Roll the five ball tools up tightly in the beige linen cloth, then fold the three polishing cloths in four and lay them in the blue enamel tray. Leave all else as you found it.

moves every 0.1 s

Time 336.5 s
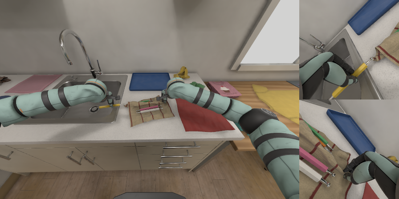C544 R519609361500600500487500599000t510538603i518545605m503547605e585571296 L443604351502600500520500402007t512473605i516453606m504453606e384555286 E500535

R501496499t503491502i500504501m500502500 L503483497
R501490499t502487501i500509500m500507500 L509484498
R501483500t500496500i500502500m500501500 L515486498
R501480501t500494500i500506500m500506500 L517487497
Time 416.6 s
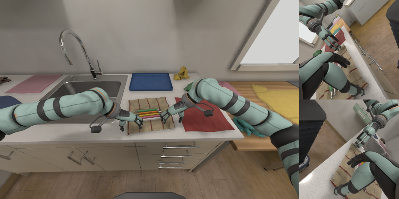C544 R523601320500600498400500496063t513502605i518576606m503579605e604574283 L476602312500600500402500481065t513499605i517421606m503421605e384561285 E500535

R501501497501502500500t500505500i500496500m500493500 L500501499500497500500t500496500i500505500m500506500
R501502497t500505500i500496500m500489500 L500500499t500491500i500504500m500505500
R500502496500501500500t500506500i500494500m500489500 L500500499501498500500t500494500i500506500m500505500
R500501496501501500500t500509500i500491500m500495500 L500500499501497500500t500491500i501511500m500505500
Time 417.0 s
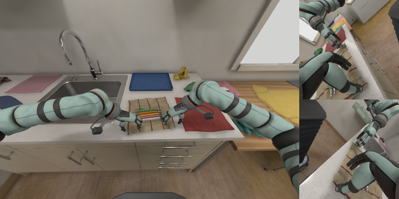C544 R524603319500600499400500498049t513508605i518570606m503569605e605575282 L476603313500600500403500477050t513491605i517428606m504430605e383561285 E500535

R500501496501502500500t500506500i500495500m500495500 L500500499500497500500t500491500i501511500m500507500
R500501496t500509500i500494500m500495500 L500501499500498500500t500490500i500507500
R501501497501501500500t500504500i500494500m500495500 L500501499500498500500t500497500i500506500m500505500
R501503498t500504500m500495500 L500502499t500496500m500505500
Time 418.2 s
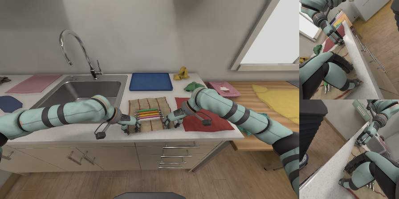C544 R524609318500600500400500501025t513520605i518558606m503559605e606579279 L475609313500600500404500473026t513480604i518441605m504441605e383565284 E500535

R500506499 L500505499
R500504499 L500504499
R500502499 L500502499
R500501499 L500501499
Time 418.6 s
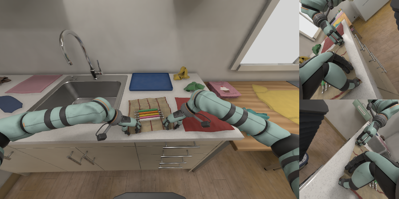C544 R524611318500600500400500501026t513520605i518558605m503559605e605580279 L476612313500600500404500473026t513480604i518441605m504441605e384567284 E500535

R500501499 L500501499
R500502499i500501500
hold
hold
R500501499t500502500i500499500 Lt500497500i500501500
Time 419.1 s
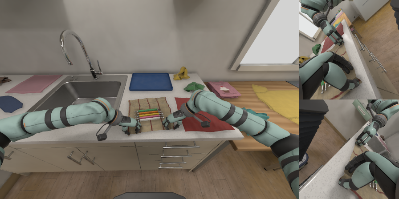C544 R524612318500600500400500501026t513520605i517558605m503559605e605580279 L476612313500600500404500473026t513480604i518441605m504441605e384567285 E500535

R499501499t500508498i500496499m500499500 L501500500t501488497i500507498m500503499
Rt501517496i500490498m500496499 Lt502478493i499514496m500507498
R498501499t502519494i500489497m500495498 L501500499t503472488i499519493m500510496
Rt503523491i499485495m500492498 L502499499t503479491i499514495m500509497
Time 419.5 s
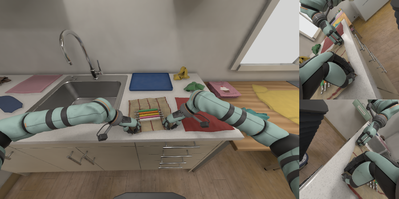C544 R523612318500600500400500501006t514533601i517550603m503555603e605581279 L476612313500600500404500473001t514463599i517452602m504448603e384567285 E500535

R499500499t502520491i499486495m500492498 Lt502485493i500511496m500507498
R499499499t502516492i500487495 L502498499t502485493i500513496m500504500
R499499499t503517492i500486495m500495499 L502499500t502484492i500514495m500504500
R498499499i499485494m500495499 L501499500t502483492i499515494m500504500
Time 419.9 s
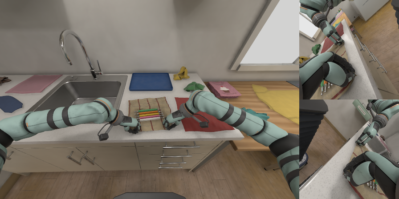C544 R522612318500600500400500501000t512540600i518547604m503548602e605581280 L477612313500600500404500473000t514461600i519453603m504454602e385567285 E500535

R498500499t503515492i498485493m500495499 L501499499t502483491i498515493m500505499
R498500499t504516492i500484493m501494499 L502499499t502484492i497515494
Ri503483493m501494498 Lt503483491i498516493m501506497
R499500499t506517491 L501499500i500517493
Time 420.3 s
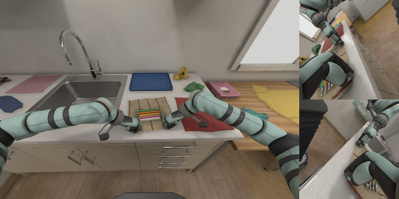C544 R522612318500600500400500501000t511540600i515547604m503548603e604581280 L477612313500600500404500473000t511459600i514453604m503453603e385568286 E500535

R498500499t506518490i502482492m501493497 L501500500t505483491i502518492m501507497
Rt506519490m501493497 L501500500
Lt505482491m500508497
Rm501492497 Lt504482490i499516492m500509496
Ri502481491
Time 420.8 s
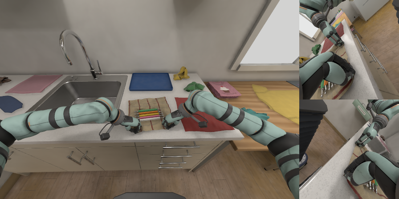C544 R521612318500600500400500501000t510540600i515547604m503548604e604581280 L478612313500600500404500473000t512459600i518456604m504453604e385568286 E500535

Rt506520489 Li498516492m500509496
Ri501481491
Lt505481490
Rm500491496 Lt505481489i498515492
Lm501510495
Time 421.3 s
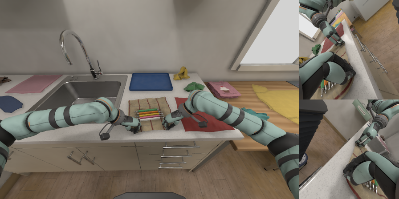C544 R521612318500600500400500501000t512540601i518546605m503547604e604581280 L478612313500600500404500473000t511456600i518461602m503454604e385568286 E500535

hold
hold
R500498500499497500500t504521489 L499497500500502500500m502510496
R500495501500495500500i498481491 L499494501500505500500
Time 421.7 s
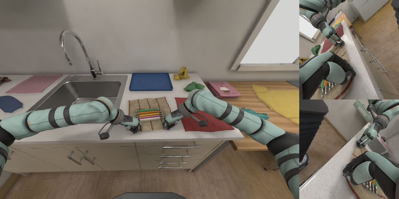C544 R521611318500600500400500498000t512541601i518546605m502546604e604581281 L477611314500600500403500475000t511457600i518462602m503454605e385567286 E500535

R500492501500494500500 L500492501500506500500
R500491501500493500500t505521488i498480490m502491496 L500492500500506500500t505482490
R500492501500493500500 L500493500500505500500
R500492501500494500500t505522487 L500493501500505500500
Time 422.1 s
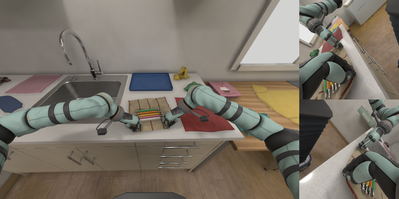C544 R521608319500600500401500488000t512541601i518546605m504546605e602579283 L478609314500600500401500484000t511456600i518461602m504453605e386566287 E500535

R499490502499497500500i498480490 L499492502499504500500t505482489
R499490504497499499500m500490495 L499491504497501500500m500511494
R499489506496500499500 L499490505496500500500i498512494
R499489506496500499500 L499490505496500500500
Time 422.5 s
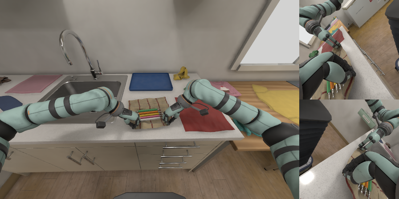C544 R521604321501600495401500486000t512540601i519546605m504546605e600575286 L477605316500600495401500486000t511456600i518462602m502454605e387564288 E500535

R499489505497500500500 L500490505497500499500
R499490505497500500500 L499490505497500499500
R499491506496500499500 L499492505496500499500
R498492507495500499500 L499493506495500499500
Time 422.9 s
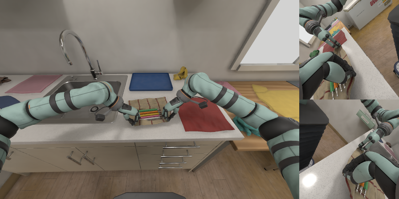C544 R521601324501599490401500486000t512540601i519546605m504546605e598572289 L477602318502599490401500486000t511455600i518463602m501454605e388562289 E500535

R498494507495500499500 L499494507495500499500
R499494507495500499500 L499494507495500499500
R499493508495500499500 L499494507495500500500
R499494508495500499500 L499495507495500500500
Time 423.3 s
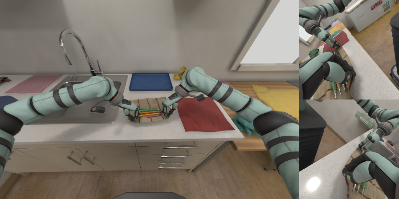C544 R520598328503598481401500486000t512540601i519546605m504546605e594569292 L476600322502598481401500486000t511455600i518463602m501454605e390561291 E500535

R499495508495500499500 L499496507495500499500
R498497508495500499500 L499496507495500499500
R498498508495500499500 L498497507494500499500
R499497509495500499500 L498498507494500499500
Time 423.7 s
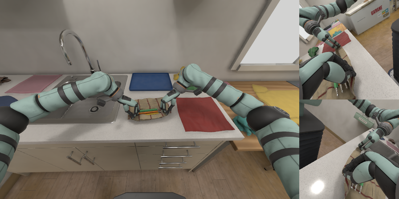C544 R519597331504596473401500485000t512540601i519546605m504546605e589567296 L476599325504596473401500486000t511455600i518463602m501454605e393561293 E500535

R499498509495500499500 L499498507495500499500
R498498507495500499500 L499498507495499499500
R499498503 L499498504
R500498500
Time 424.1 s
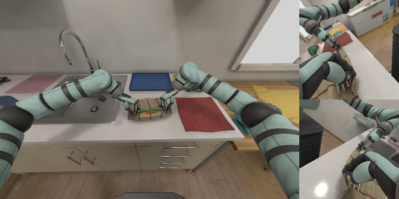C544 R519597334505594467401500485000t512540601i519546605m504546605e584565298 L475598328505594466401500485000t511455600i518463602m501454605e395562294 E500535

R501498499500501500500
hold
L501499499
hold
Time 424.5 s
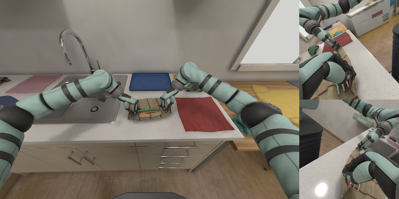C544 R519597335505594467401500486000t512540601i519546605m504546605e584565298 L476598328505594467401500485000t511455600i518463602m501454605e395562294 E500535

hold
R501500495503500503500 L500499495503500501500
R502501491507501506500 L500500492507500501500
R503501490508501507500 L500500490509500501500
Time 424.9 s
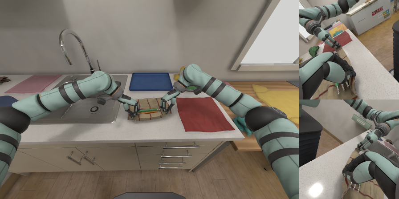C544 R519598333499596473401496487000t512540601i519546605m504546605e588568296 L476599326504596473401500485000t511455600i518463602m501454605e393561293 E500535

R503501490508501508500 L500500490509500502500
R502501491507501508500 L500501491509501502500
R502502491507502507500 L500501491509501501500m503510495
R502503491506501507500 L500502490507500501500
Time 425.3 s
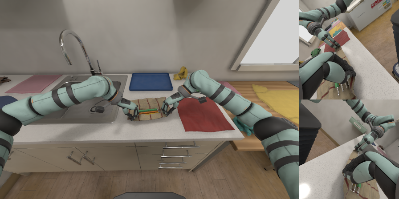C544 R520599330488598485402486488000t512540601i519546605m504546605e595574290 L475600323502599487401500486000t512455600i518463602m503454605e389561290 E500535

R503503491505500508500 L499504490506500501500
R502503491505501509500 L499505490506500501500
R502503491505501509500 L499504490506500501500
R503503491504500508500 L499504489506500501500
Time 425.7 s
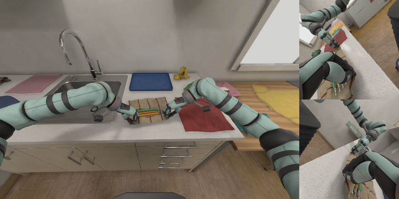C544 R521601326475597493404474487000t512540601i519546605m504546605e600580283 L475603319501600496401500486000t512455600i518463602m504454605e386562288 E500535

R502502492504500507500 L499504490505500501500
R501501494503500505500 L499502494t503491495i499505497m500508496
L500499498501500500500t502505502i500495501m500501499
Lt501516505i501488504m500496500
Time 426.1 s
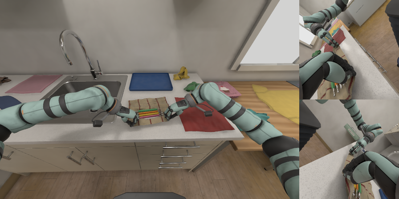C544 R521602325469595496406469486000t512540601i519546605m504546605e602584280 L475604318500600500401500486000t512456600i518460603m503453605e385562287 E500535

Lt501518505i500488503
Lt502520505m500496500
Lt502513503m500498500
Lt500503500i499498500m500499500
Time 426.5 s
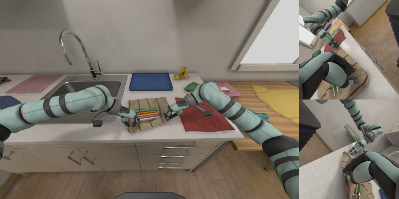C544 R521602325469595496406469486000t512540601i519546605m504546605e602584280 L475604318500600500401500486013t513475605i518450605m503449605e385562287 E500535

Lt500501500i499497500m500498500
Lt500503500i499495500m500496500
Lt500503500i500495500
hold
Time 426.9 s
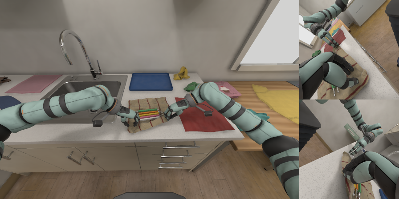C544 R521602325469595496406469486000t512540601i519546605m504546605e602584280 L475604318500600500401500486018t513476605i517446605m503445605e385562287 E500535

Lt500502500i500498500m500498500
Lt500505500i500495500m500494500
Lt500505500m500495500
hold
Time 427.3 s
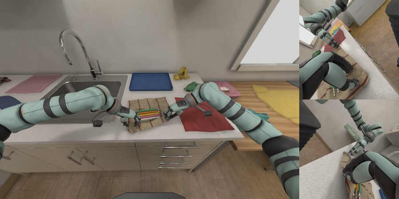C544 R521602325469595496406469486000t512540601i519546605m504546605e602584280 L475604318500600500401500486028t512481605i518441605m503440605e385562287 E500535

hold
hold
L500498499500499500500
L499494499500495500500
L497489499500491500500
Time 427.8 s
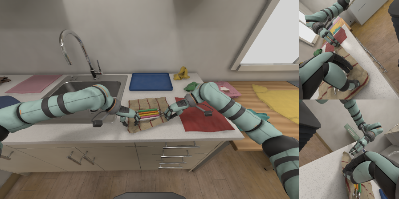C544 R521602325469595496406469486000t512540601i519546605m504546605e602584279 L474602318500600500402500480029t512482605i518440605m503440605e385561286 E500535

L497486500500489500500
L497486500500489500500
L497487500500489500500
L498487500500489500500
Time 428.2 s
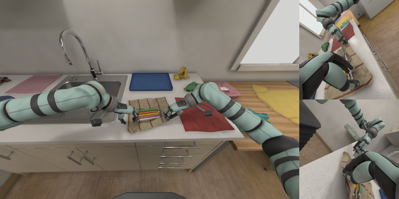C544 R521602325469595496406469486000t512540601i519546605m504546605e602584280 L473597318500600500407500464029t512482605i518440605m503440605e383556285 E500535

L500491503500489500500
L503495505499491499500t500499500m500501500
L504497506499491499500
L504497507499491499500i500501500
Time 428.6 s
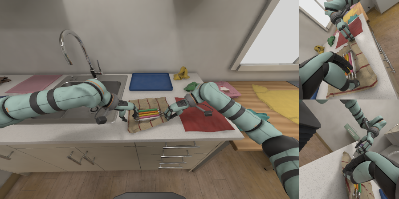C544 R521602325469595496406469486000t512540601i519546605m504546605e602584280 L474595321501600498412500452028t512481605i518440605m503440605e384554286 E500535

L504497507499491498500
L503497506499491498500t500499500m500501500
L503497506499491499500t500496499i500501500
L504497506499491499500t500499500m500501500
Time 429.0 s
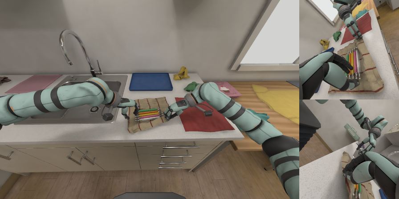C544 R521602325469595496406469486000t512540601i519546605m504546605e602584280 L476594324504600496421501439025t513479604i518441605m503441605e386554288 E500535

L504497506499491499500t500496500i500502500m500501500
L504496507499490499500t500500501i500501500
L504497506499490499500t500497500i500502500m500502500
L503497506499491499500t500501500i500501500m500501500
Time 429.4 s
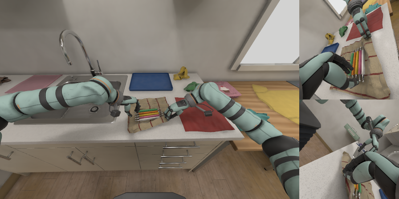C544 R521602325469595496406469486000t512540601i519546605m504546605e602584280 L478593328506600495431501427022t513477605i518443605m503443605e388553290 E500535

L503497506499491498500
L504497506499491498500t500501500
L504497506499491499500
L504497506499491499500t500499500i500499500
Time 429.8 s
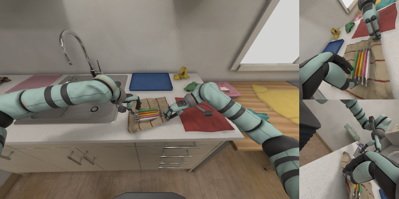C544 R521602325469595496406469486000t512540601i519546605m504546605e602584280 L479593331509599494441501420023t513478605i518443605m503443605e391553292 E500535

L503497507499491499500i500501500m500501500
L503497506499491499500
L504497506499491499500t500496499i500502500
L504497507499490499500t500499500m500501500
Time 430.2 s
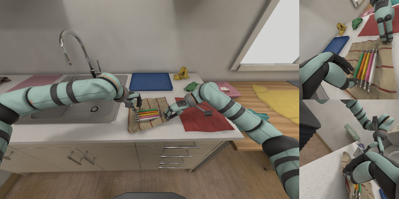C544 R521602325469595496406469486000t512540601i519546605m504546605e602584280 L481592334512599494454500411019t513476604i518444605m503444605e394552294 E500535

L504499507500488498500t500497500
L505503508500486497500t500501500m500501500
L506504509500485497500
L506504509500485497500t500501500i500501500m500501500
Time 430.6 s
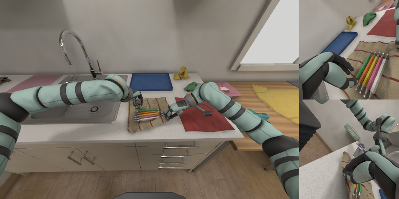C544 R521602325469595496406469486000t512540601i519546605m504546605e602584280 L484594339517598496475500403019t513476604i518445605m503445605e398552297 E500535

L506504509500485498500
L506504509500486498500t500499500m500501500
L506504509500486497500t500496500i500501500m500501500
L506504508500485497500t500499500
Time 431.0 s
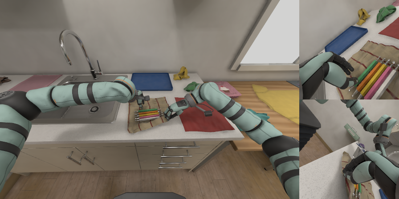C544 R521602325469595496406469486000t512540601i519546605m504546605e602584280 L487596343522598499497500400016t513474604i518446605m503446605e403553300 E500535

L506504508500485497500t500497500i500501500m500501500
L505504508500486498500t500501500
L503502505500492499500
hold
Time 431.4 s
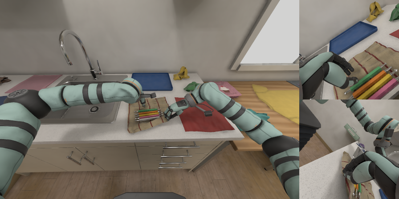C544 R521602325469595496406469486000t512540601i519546605m504546605e602584279 L489598347524597503513499401015t513474604i518447605m503447605e409554302 E500535

R499498499
L499498498501500500500
hold
hold
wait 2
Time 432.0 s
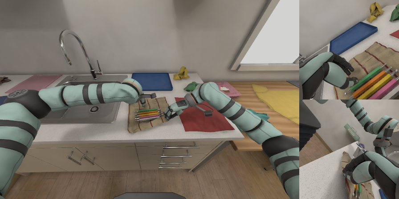C544 R521602325469595496406469486000t512540601i519546605m504546605e602584280 L489598347524597503513500401016t513475604i518447605m503447605e409554302 E500535

R499499499
R498499499
hold
hold
hold
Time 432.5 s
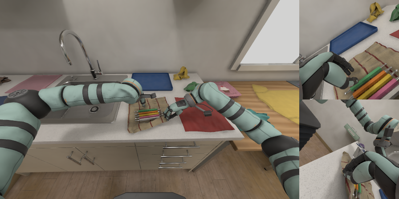C544 R520602325469595496406469486000t512540601i519546605m504546605e602584280 L489598347524597503513500401016t513475604i518447605m503447605e409554302 E500535

L501503500499500503500
L502506501499500506500i500499500
L503507502499500506500i500500501
L503507502499500506500
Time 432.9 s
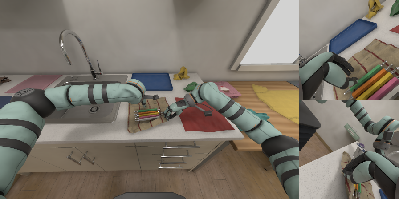C544 R520602325469595496406469486000t512540601i519546605m504546605e602584280 L490600347518598502513500401016t513475604i518446605m503447605e413554304 E500535

L502507502500500507500i500501500
L502507502500501507500
L501507501
L500507499
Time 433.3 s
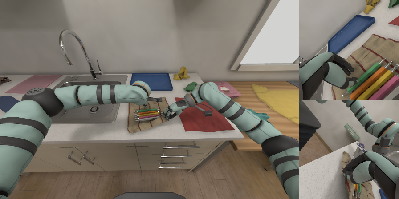C544 R520602325469595496406469486000t512540601i519546605m504546605e602584280 L490605349509600501512500401015t513475604i518447605m503447605e417555305 E500535

L499506499
L499506499
L499504499
L500502499
